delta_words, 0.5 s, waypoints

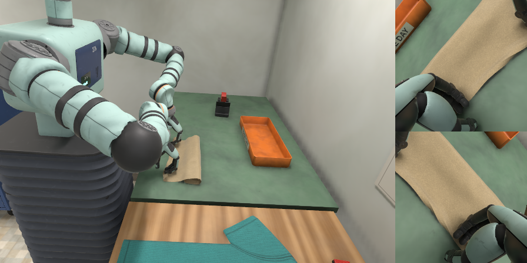R -86 518 667, -37 93 0, 93 37 -1, 19, tips 13 24 105, 18 55 105, 3 55 105. L -84 518 832, -37 93 0, -93 -37 1, 19, tips 13 -24 104, 18 -55 105, 4 -55 105. Base. Camera 1357, 3 49 87, 100 -6 0

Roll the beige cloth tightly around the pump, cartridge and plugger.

R left 8 up 35 tipright 10 open 14t500491500i500509500m500508500 L left 8 up 36 tipright 10 open 14t500509500i500491500m500491500 B500500500
